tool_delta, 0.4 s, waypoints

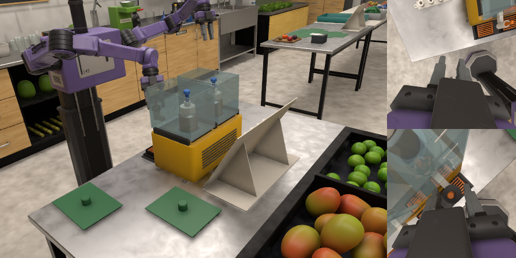R -178 492 1209, 13 87 -48, -97 0 -26, 49. L 60 292 1575, 13 96 -27, -90 0 -43, 26. Base. Camera 718, -2 45 89, 100 4 0

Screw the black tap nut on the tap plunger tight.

R500502500545500420500 L500501500 B500500500
